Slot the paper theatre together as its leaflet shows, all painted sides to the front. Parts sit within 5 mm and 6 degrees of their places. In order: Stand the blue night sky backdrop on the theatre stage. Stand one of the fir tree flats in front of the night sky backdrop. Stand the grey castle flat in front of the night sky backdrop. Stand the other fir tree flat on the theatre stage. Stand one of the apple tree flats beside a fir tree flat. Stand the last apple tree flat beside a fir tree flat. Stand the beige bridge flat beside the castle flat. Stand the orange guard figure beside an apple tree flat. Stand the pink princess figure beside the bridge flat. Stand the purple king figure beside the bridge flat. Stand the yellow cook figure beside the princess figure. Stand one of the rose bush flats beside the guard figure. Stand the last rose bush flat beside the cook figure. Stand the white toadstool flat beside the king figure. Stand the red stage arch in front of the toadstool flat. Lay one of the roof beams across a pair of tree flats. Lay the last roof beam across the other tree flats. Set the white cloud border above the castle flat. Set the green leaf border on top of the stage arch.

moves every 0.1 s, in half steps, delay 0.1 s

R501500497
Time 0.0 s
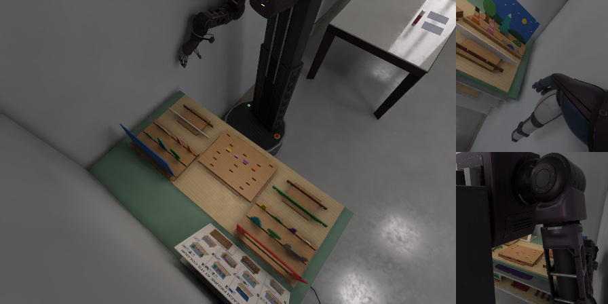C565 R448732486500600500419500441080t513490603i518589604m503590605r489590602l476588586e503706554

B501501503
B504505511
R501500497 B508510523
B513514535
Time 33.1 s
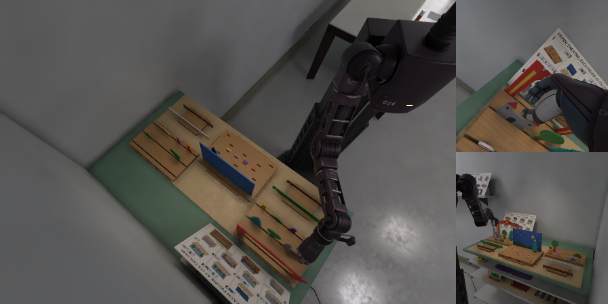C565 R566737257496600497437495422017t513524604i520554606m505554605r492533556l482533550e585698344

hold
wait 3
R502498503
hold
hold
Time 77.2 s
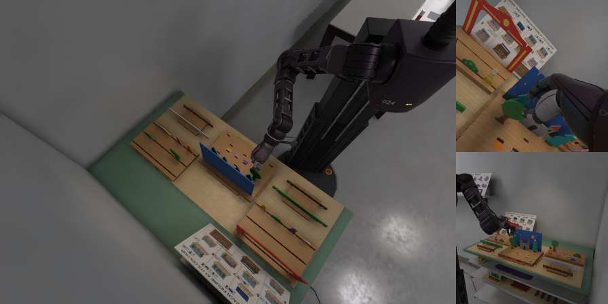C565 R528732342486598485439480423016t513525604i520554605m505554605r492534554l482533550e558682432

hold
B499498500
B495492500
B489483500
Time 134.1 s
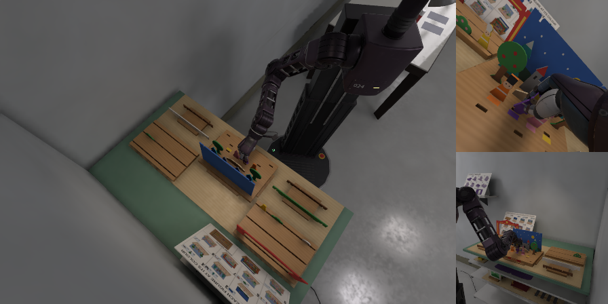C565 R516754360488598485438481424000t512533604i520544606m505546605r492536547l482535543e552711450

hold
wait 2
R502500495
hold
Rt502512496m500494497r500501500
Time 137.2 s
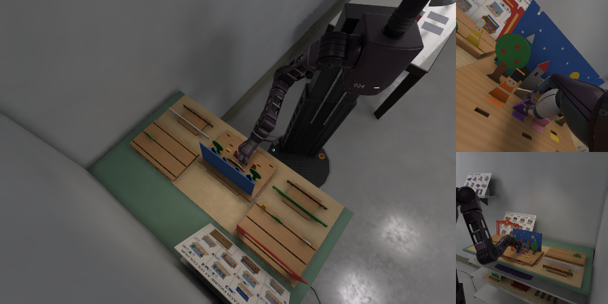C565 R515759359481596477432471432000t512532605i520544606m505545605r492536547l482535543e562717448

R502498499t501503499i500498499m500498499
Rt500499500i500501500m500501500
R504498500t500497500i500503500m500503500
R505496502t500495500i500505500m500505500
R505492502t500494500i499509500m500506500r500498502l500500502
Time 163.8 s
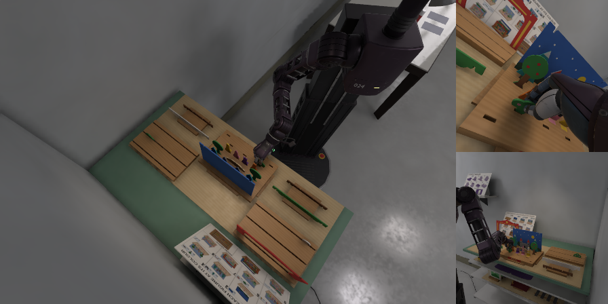C565 R533757357488598484428481433000t512532604i520543605m505546605r491536547l482535543e561717447

R501508497495500503500
R502506499492500507500
R502506499491500508500
R502508499492500507500
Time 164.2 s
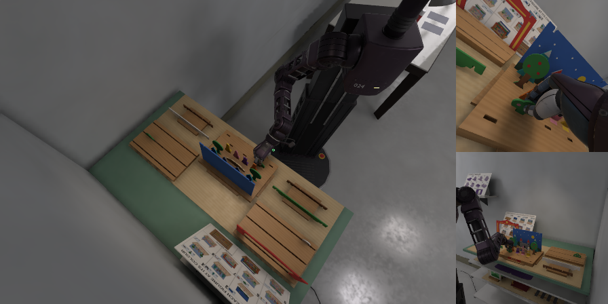C565 R533758356485597480429475434000t512532604i519543605m505546605r491536547l482535543e564717448

R501508497494498506500
R501508497495498503500
R501510497497500502500
hold
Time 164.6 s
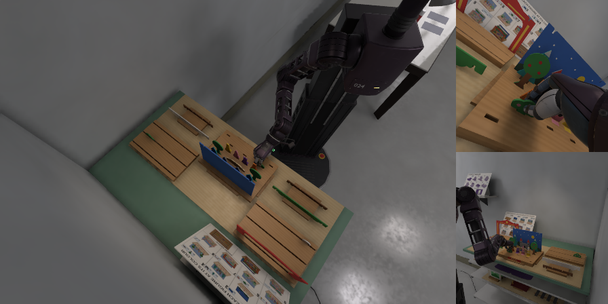C565 R532760356483596476430471435000t512532604i520543605m505546605r491536547l482535543e566717449

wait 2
Rt501505498i499496498m500498499
R502498499t500501500i500499500m500499500
R504498500t500498500i500502500m500502500
R505498502t500496500i500504500m500504500
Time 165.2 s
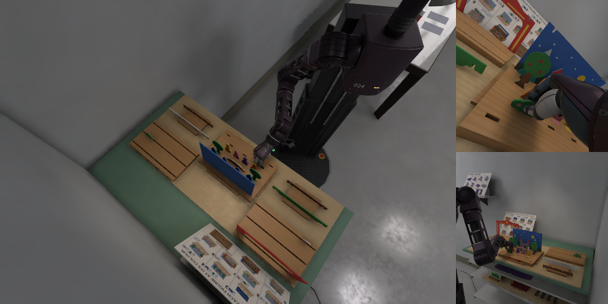C565 R532760356483596476430471435001t512531604i520544606m505546605r491536547l482535543e566718449

R505496502t500495500i500505500m500505500
R503492501t500497500
R503476501i500505500m500502500r500499501l500499501
R504458502t501498500i500506500m500503500r500500503l500500502
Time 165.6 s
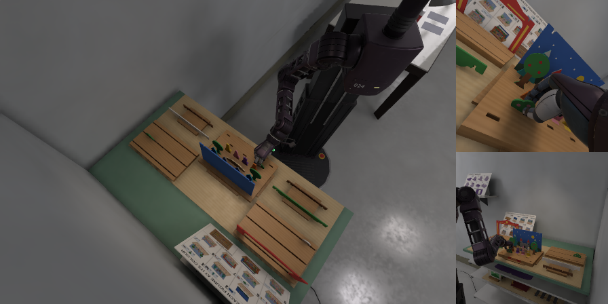C565 R533759357483595476430471435011t512527604i520549606m505551605r491536547l482535543e566717450

R511438512r500499504l500499503
R520428523r500497504
R529432532t500499500r500498503l501498504e496480534
R531444535r500499503
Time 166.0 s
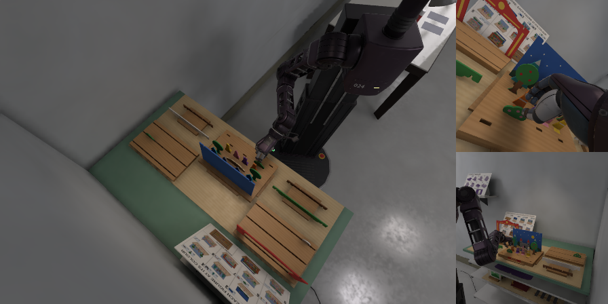C565 R535746360483595476430471435016t513525604i520554606m505554605r492534552l482534546e565714454

R527458528l501499503
R517472518r500500502
R508488507l500500501
Rr500500501l500500501
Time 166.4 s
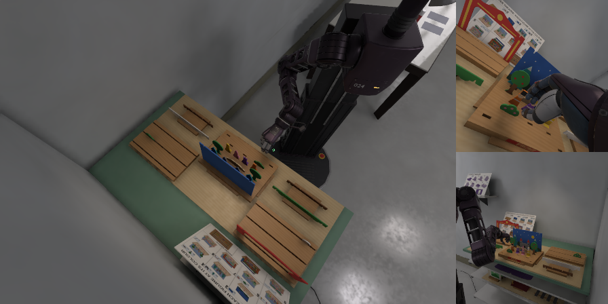C565 R540738365482595476430471435017t513525604i520555606m505554605r492533554l482533549e566712459

R503500498
hold
hold
hold
B500499500
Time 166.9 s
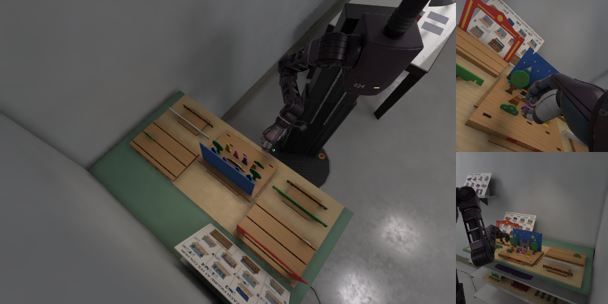C565 R540738365483596476430471435017t513525604i520555606m505554605r492533555l482533550e566712459

B499494500
B496486500
B493475500
B491465500
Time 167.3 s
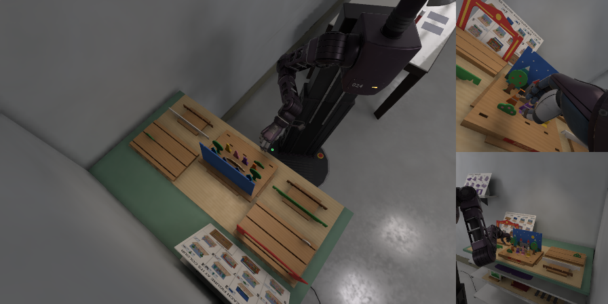C565 R536738367482595476430471435017t513525604i520555606m505554605r492533555l482533550e561712461

B489457500
B488450500
B487446500
B486443500
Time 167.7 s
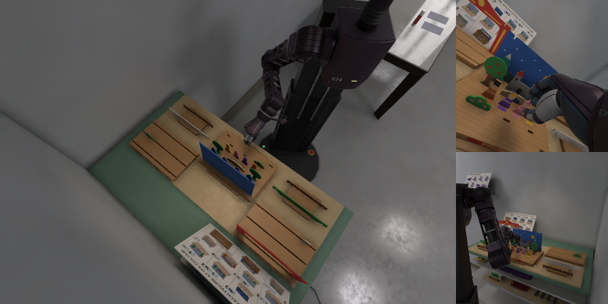C565 R515738375482595476430471435017t513525604i520555606m505554605r492533555l482533550e541712469

B486444500
B486445500
B487448500
B489455500
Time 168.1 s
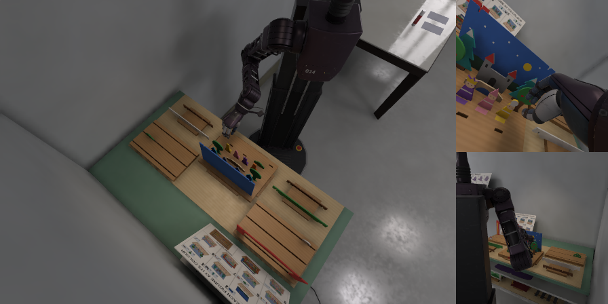C565 R492738385483596476430471435017t513525604i520555606m505554605r492533555l482533550e519712478

B490462500
B492471500
B495481500
hold
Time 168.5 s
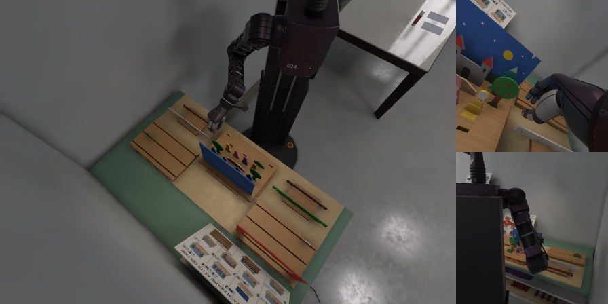C565 R480738390483595476430471435017t513525604i520555606m505554605r492533555l482533550e507712483

hold
hold
hold
hold
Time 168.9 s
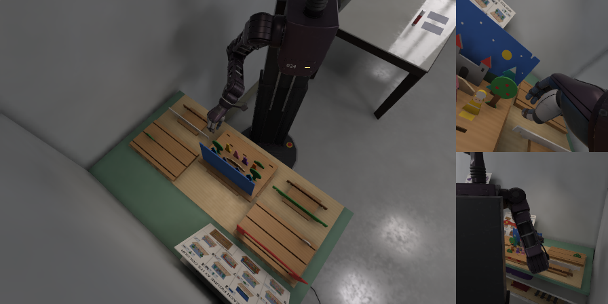C565 R481738389482595476430471435017t513525604i520555606m505554605r492533555l482533550e506712483

hold
hold
hold
R481502499502500499500
